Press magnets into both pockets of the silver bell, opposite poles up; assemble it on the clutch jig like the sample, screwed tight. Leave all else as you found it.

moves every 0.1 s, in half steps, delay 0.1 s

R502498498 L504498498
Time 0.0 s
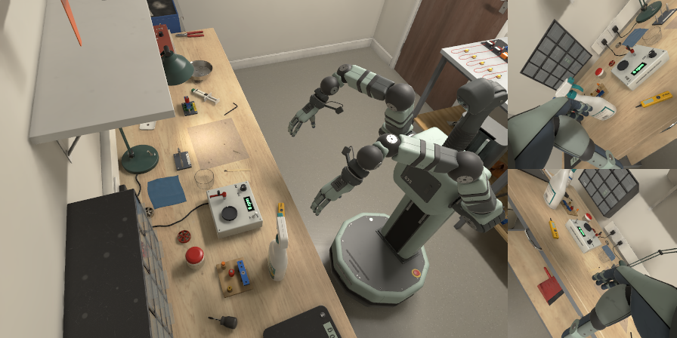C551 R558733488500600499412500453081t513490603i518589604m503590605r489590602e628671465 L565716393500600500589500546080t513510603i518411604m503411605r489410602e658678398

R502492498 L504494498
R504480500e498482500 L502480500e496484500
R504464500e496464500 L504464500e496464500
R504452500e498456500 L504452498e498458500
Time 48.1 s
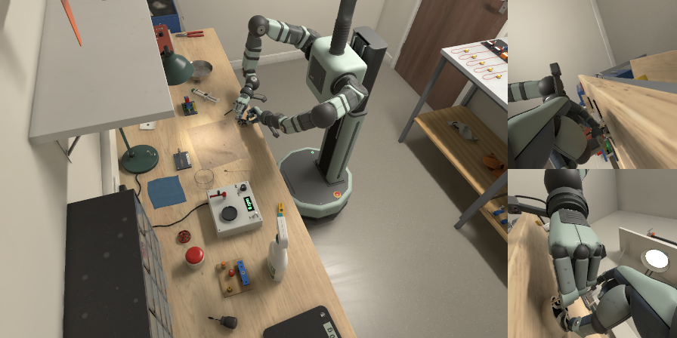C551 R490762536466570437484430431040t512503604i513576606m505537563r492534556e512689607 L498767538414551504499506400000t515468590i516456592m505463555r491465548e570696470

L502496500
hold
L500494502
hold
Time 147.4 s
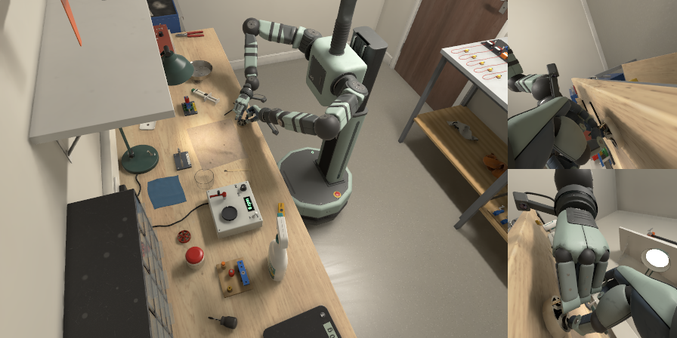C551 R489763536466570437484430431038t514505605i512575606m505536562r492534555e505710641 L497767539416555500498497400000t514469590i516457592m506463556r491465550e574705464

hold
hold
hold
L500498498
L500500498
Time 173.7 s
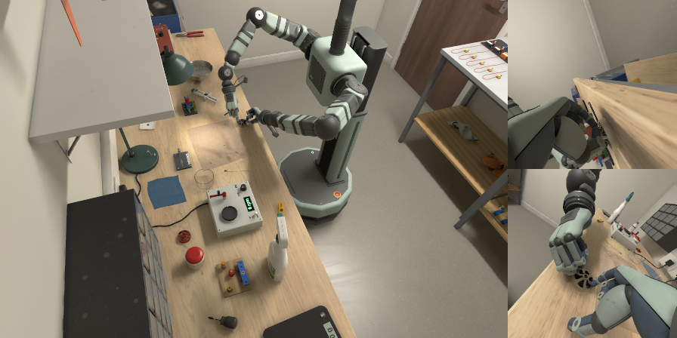C551 R488769547521598500505499400040t513503604i513575605m505536562r492534555e510688624 L498769538416554502498500400000t515468591i516457592m505463557r491465551e574705464

hold
Ri500499500 L502500500
L504500500
hold
L504500500498500498500
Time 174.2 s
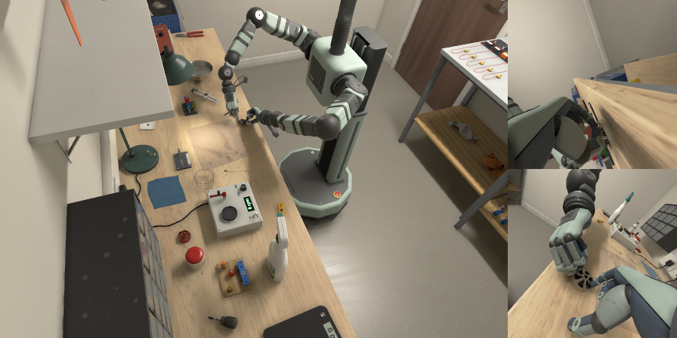C551 R488769547521598500505499400040t513503604i512575606m505536562r492534555e510688624 L498769538416554502498500400000t515468591i516457592m505463557r491465551e574705464

Ri500499500
L502500500500500500500
hold
hold
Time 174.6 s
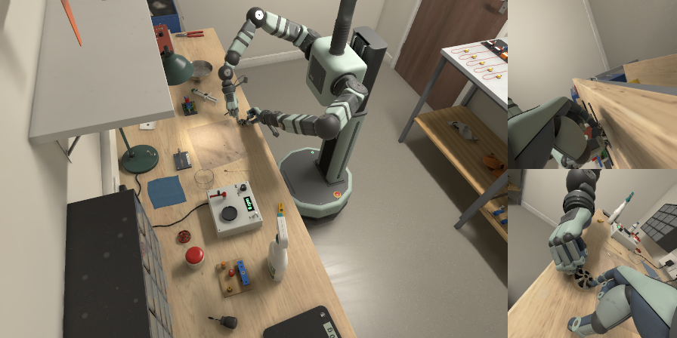C551 R488769547521598500505499400040t513503604i512575606m505536562r492534555e510688624 L498769538416555502498500400000t514468591i516457592m505463557r491465551e574705464

L502500502501500512500
L504500502499500522500
L506498499500500516500
L508498499
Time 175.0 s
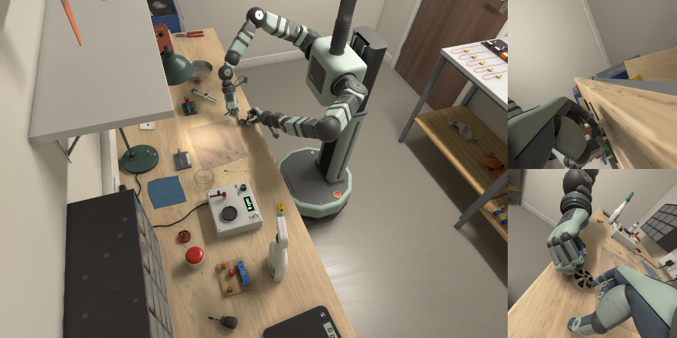C551 R488769547521598500505499400040t513503604i513576605m505536562r492534555e510688624 L498769538413550502498500400000t514468591i516457592m505463557r491465551e575708463

hold
L506500501
L508498501
Ri500499500 L508498501500500498500
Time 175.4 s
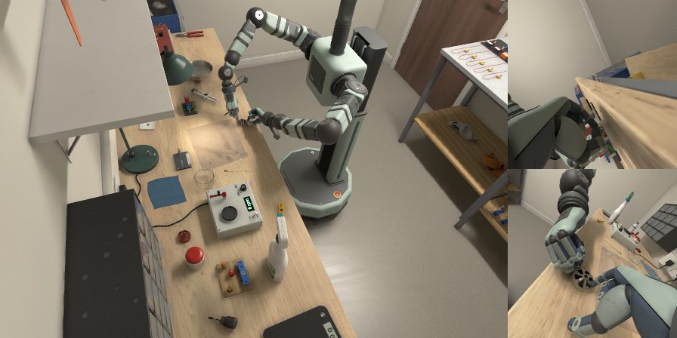C551 R488769547521598500505499400040t513503604i512575605m505536562r492534555e510688624 L499769538411546502498500400000t514468591i516457592m505463557r491465551e576709462

L508496499499500488500
L510494499498500480500
L516488500500500486500
L522484499e519492492
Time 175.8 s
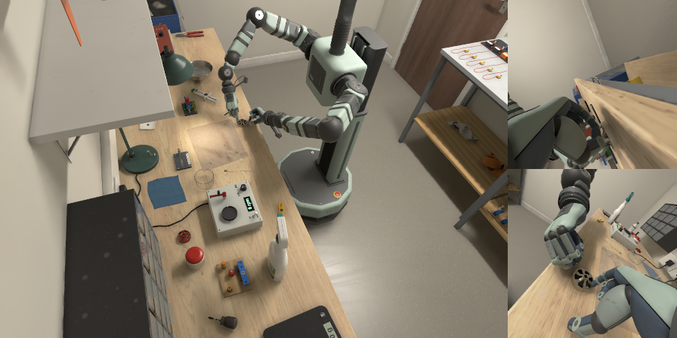C551 R488769547521598500505499400040t513503604i513575605m505536562r492534555e510688624 L501769537415553502498499400000t514468591i516457592m505463557r491465551e577705463

Ri500499500 L527480497e526496489
L527478497e523492493
L516486498e517494492
L506496501
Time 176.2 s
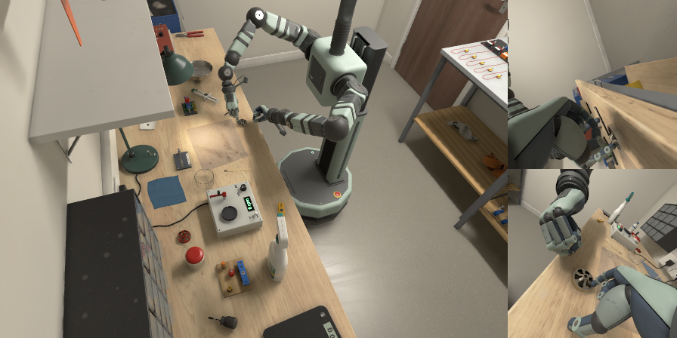C551 R488769547521598500505499400040t513503604i513575605m505536562r492534555e510688624 L507765537416554502498500400000t514468591i516457592m505463557r491465551e582703461

hold
hold
hold
R504498502 L500488502500476482500
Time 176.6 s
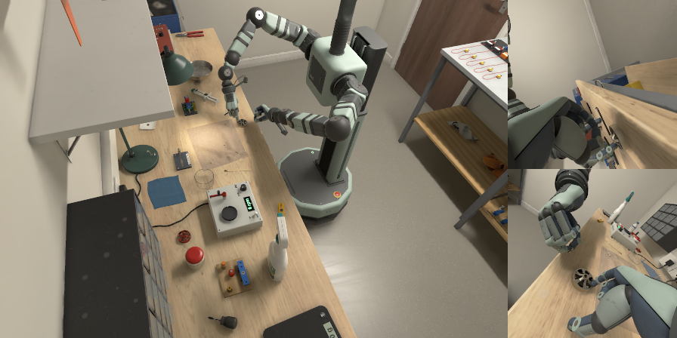C551 R488769547521598500505499400040t513503604i513576605m505536562r492534555e510688624 L507764537416554502498500400000t514468591i516457592m505463557r491465551e583703460

R502492502 L497478506502450464500
R502486504 L497472508507440461500
R502482504 L495472505511438461500t501497498i501503497
R506482503i500501500 L493476495514438463500t501497499
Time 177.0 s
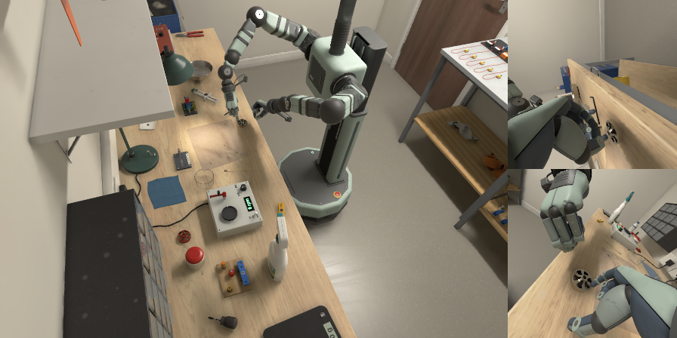C551 R488767547521598501505500400040t513503604i513575605m505536562r492534555e510687624 L507760537435573478532500405000t514468591i516457592m505463557r491465551e576690468

R510486503 L488482484520436466500e476444562
R516490502 L482492470524434469500i500503498e483474538
R522494503 L475500459528432471500
R526498505 L472506452531432476500
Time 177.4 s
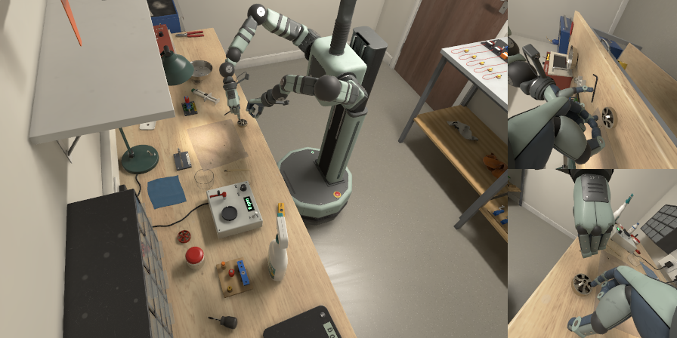C551 R491764547521598501505500400040t513503604i513576605m505536562r492534555e511685625 L504758532469590468572500431000t515468591i516456592m505463557r491465551e571676482

R527498507 L472508448533434480500
R529500508502500500500 L472508446534436486500
R528500505 L472508448535434490500
R520504502 L476508449537434494500e497530477
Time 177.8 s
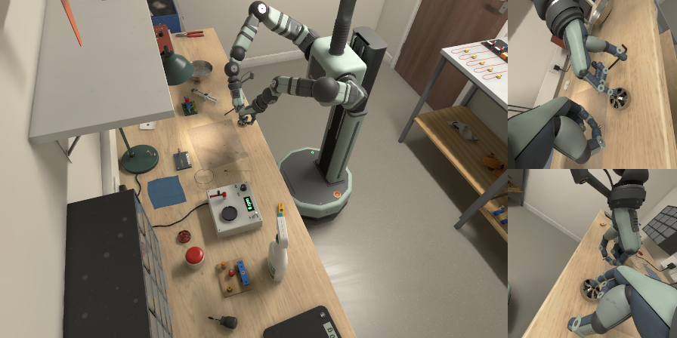C551 R496764549521598502505501400040t513503604i513576605m505536562r492534555e513683627 L498760521495599484597501474000t515468591i516456592m505463557r491465551e570678482

R514508504 L476508447536436498500e502534470
R508506503 L476510447536436504500
R504502500 L476510447535434508500
L478510447535434512500
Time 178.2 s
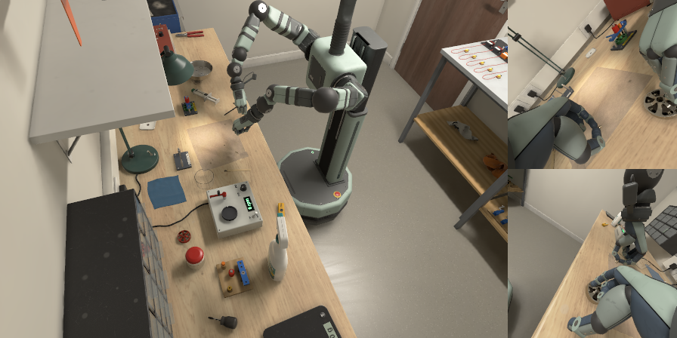C551 R498766549521598502505501400040t513503604i513576605m505536562r492534555e513682628 L493762511498600508598500518000t515468591i516456592m505463557r491465551e570684476

L482510449534436516500
L483510454530438522500
L483512458525442523500
L488518468518456518500
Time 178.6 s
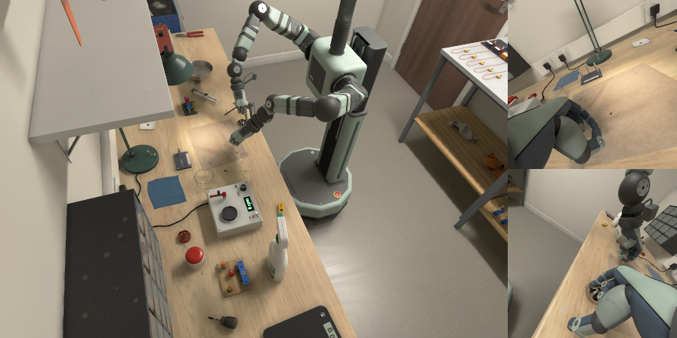C551 R499766549521598502505501400040t513503604i513576605m505536562r492534555e513682627 L487765499473592529575501566000t515468591i516456592m505463557r491465551e572690471

L492524481511472511500
L497528494
L502530500500496502500e488526497
L502520500e492520497
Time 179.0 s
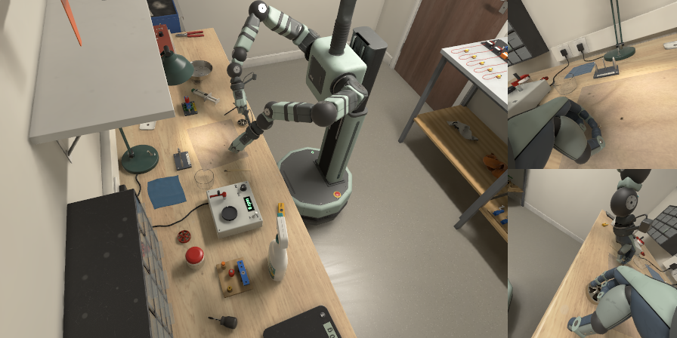C551 R498766549521598502505501400040t513503604i513576605m505536562r492534555e513682627 L485770495462587530562500579000t515468591i516456592m505463557r491465551e571694470

L502508500500500500500
hold
hold
hold
Lt500497498i500502499
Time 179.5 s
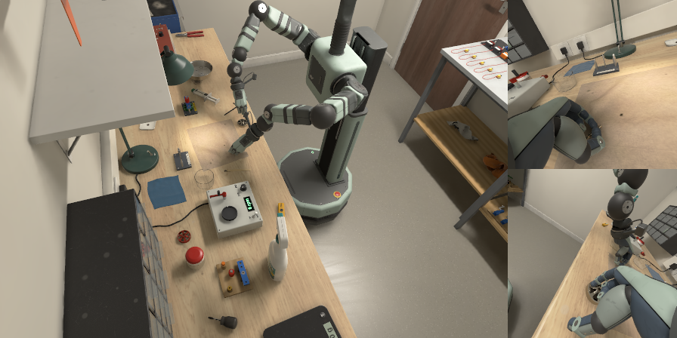C551 R499766549521598502505501400040t513503604i513576605m505536562r492534555e513682627 L485773495461587530561500579000t515468591i516456592m505463557r491465551e570697470

L502498502
R500504500
R500508498
R502508498
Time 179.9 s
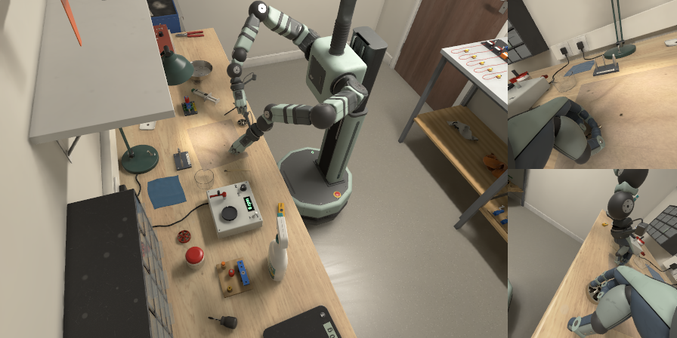C551 R498766549521598502505501400040t513503604i513576605m505536562r492534555e513683627 L485772495461587530561500579000t515468591i516456592m505463557r491465551e570697470

R502504500
R502502502
hold
hold
hold
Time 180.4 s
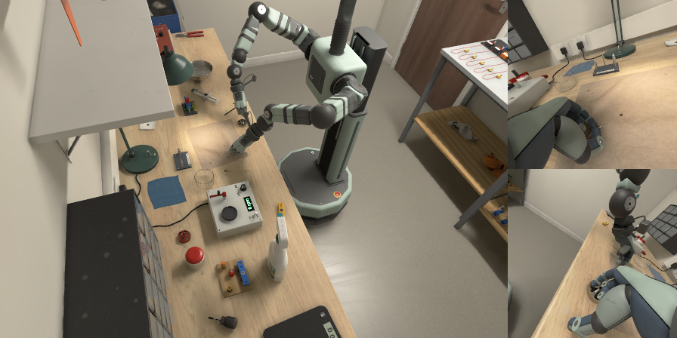C551 R498768548521598502505501400040t513503604i513576605m505536562r492534555e512683627 L485772495461587530561500579000t515468591i516456592m505463557r491465551e570697470

R502502500
R502506500
R502508502
R502508502
R502510502
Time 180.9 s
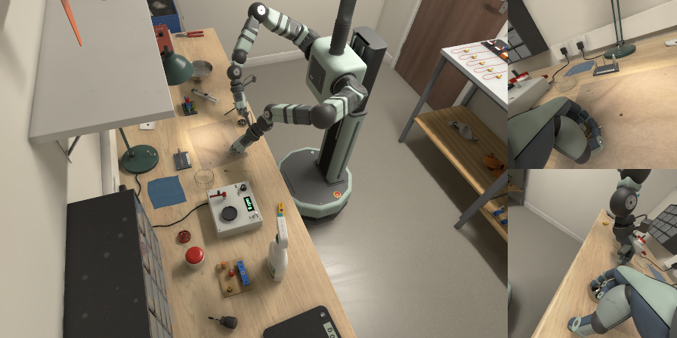C551 R498769548521598502505501400040t513503604i513576605m505536562r492534555e512684626 L485772495461587530561500579000t515468591i516456592m505463557r491465551e570697470

R502514502i500499500
R502516502
R502520504i500498500
R502524504
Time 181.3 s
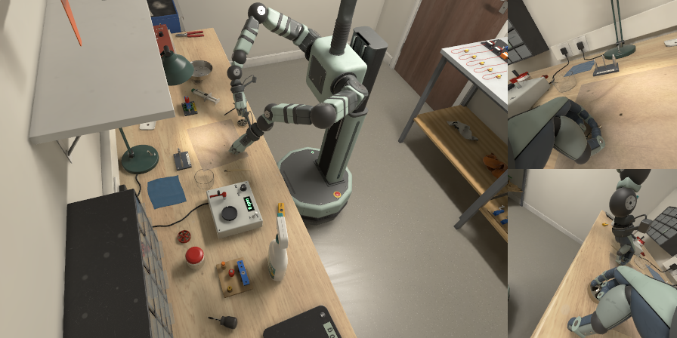C551 R498769548521598500505499400041t513503604i513576605m505536562r492534555e511685626 L485772496461587530561500579000t515468591i516456592m505463557r491465551e570697470

R500500500502500500500
Ri499499501
hold
R504500502502500500500
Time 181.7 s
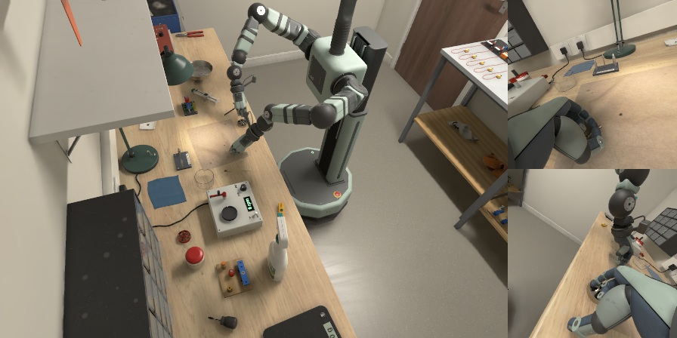C551 R498769547520598499505498400040t513503604i513575605m505536562r492534555e511685627 L485773495462587530561500579000t515468591i516456592m505463557r491465551e570697470

hold
hold
R502496502
R502488502
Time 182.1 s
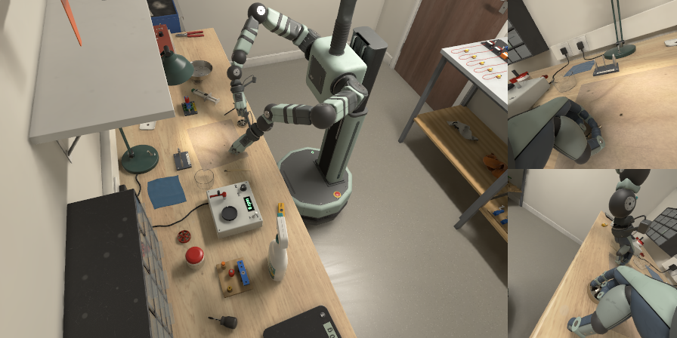C551 R498769547520598499505498400041t513503604i512576605m505536562r492534555e511685627 L485772495461587530561500579000t515468591i516456592m505463557r491465551e570697470

R502480500
R502476502
R502474502i501501500
R502474502
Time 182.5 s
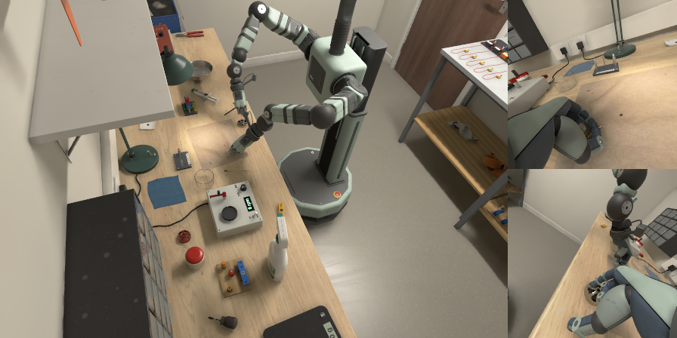C551 R498765548520598500505499400040t513503604i512575606m505536562r492534555e513683627 L485773495461587530561500579000t515468591i516456592m505463557r491465551e570697470

R502484502i500501500
hold
hold
hold
L504502500498500498500
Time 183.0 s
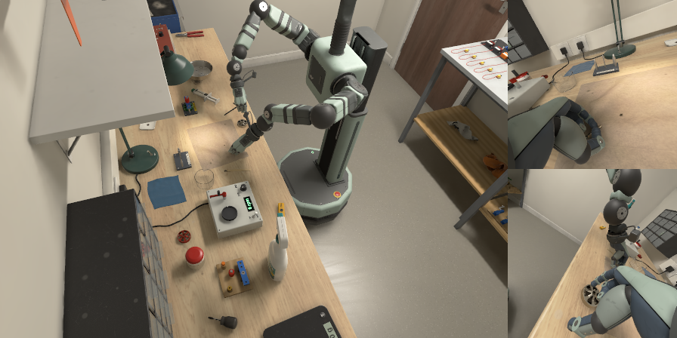C551 R498762548521598500505499400041t513503604i513576606m505536562r492534555e514681628 L485772495461587530561500579000t515468591i516456592m505463557r491465551e570697470

L506504499497500496500
L506504499497500496500
L504504498
L502506500
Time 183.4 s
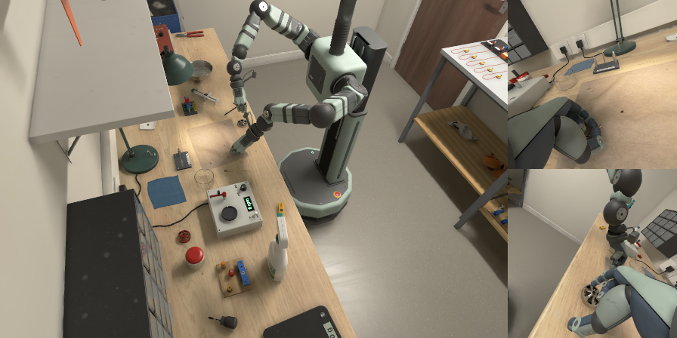C551 R498762548521598500505499400041t513503604i513576606m505536562r492534555e514681628 L486774495464589528561500579000t515468591i516456592m505463557r491465551e569696470

R502498500 L502506500
L502504500
L502498502
R502500502
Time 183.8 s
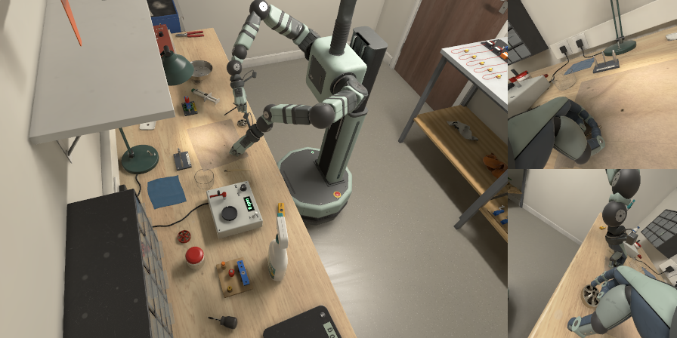C551 R498762548520598500505499400041t513503604i513576606m505536562r492534555e514681628 L486774495464589528561500579000t515468590i516456592m505463557r491465551e569697470

hold
hold
hold
hold
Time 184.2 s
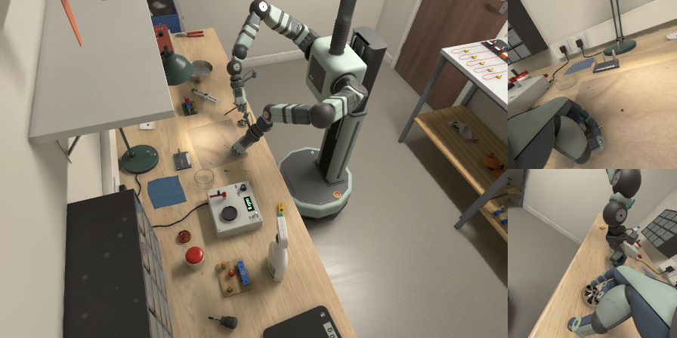C551 R498762548521598500505499400041t513503604i513576606m505536562r492534555e514681628 L486774495464589528561500579000t515468590i516456592m505463557r491465551e569697470

hold
hold
hold
hold
L502500500
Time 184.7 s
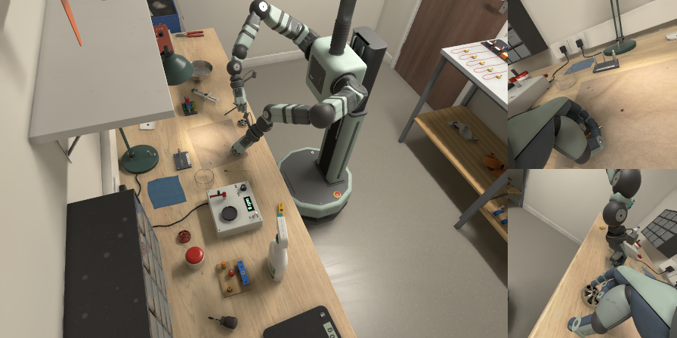C551 R498762548521598500505499400041t513503604i513576606m505536562r492534555e514681628 L486774495464589528561500579000t515468590i516456592m505463557r491465551e569697470

Lt500500499i500500499m500500502r500501501
Lt500503500i500495500r500501503
Lt500506500i499491500r500501504
Lm500500502r500500504
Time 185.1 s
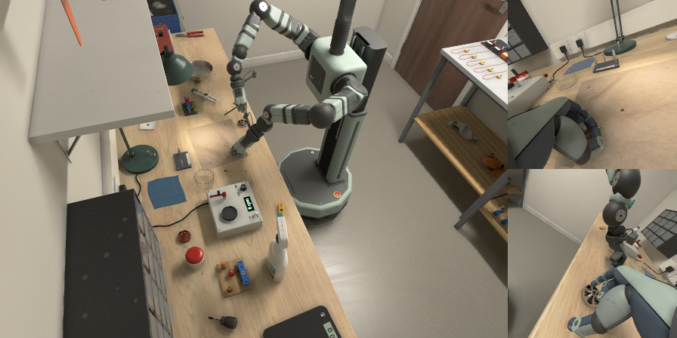C551 R498762548520598500505499400041t513503604i513576606m505536562r492534555e514681628 L486775495464589528561500579000t515469590i516454591m505463558r491466552e569697470

Lt500505500i499493500m500500502
Li499495500
Lm500500502
Lt499500501
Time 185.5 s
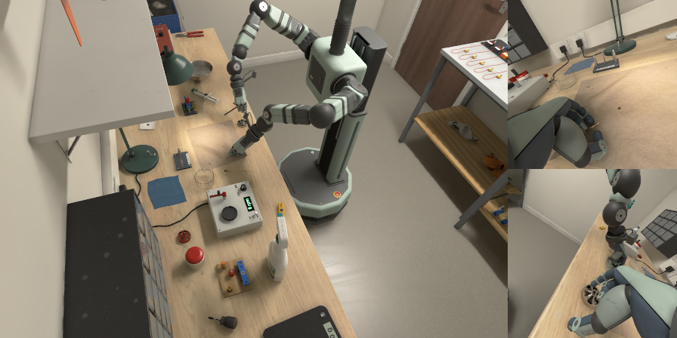C551 R498762548520598500505499400041t513503604i513576606m505536562r492534555e514681628 L486774495464589528561500579007t515475590i515446591m505463560r491466556e569697470

Lt500499500i500501500
Lt500496499i501504499m500500498r500500498
Lm500500497
Lr500500497
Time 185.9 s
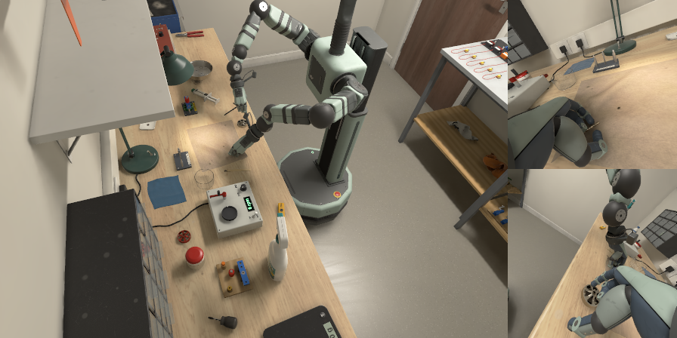C551 R498762548521598500505499400041t513503604i513576606m505536562r492534555e514681628 L486775495464589528561500579004t515473590i515448591m505463561r491466555e569697470

Li500502500m500500497
Lt500499500r500500498
Lm500500497r500500498
Lr500500498
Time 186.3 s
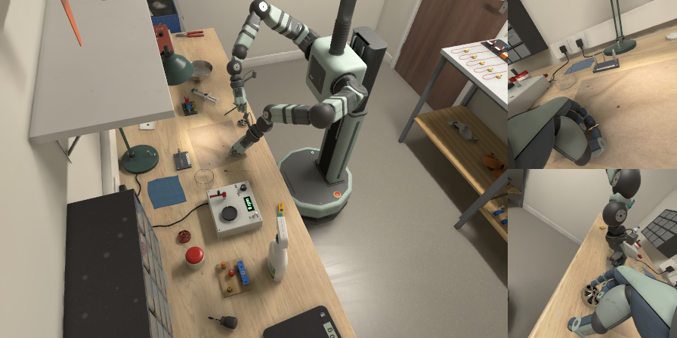C551 R498762548521598500505499400041t513503604i513576606m505536562r492534555e514681628 L486775495464589528561500579001t515470589i515450590m505463557r491466552e569697470

Lm500500499r500499498
L504496502i500500501m500500501r500499500
Lt500500501m500500502r500500501
Lt499503501i499497501m500500505r500500505
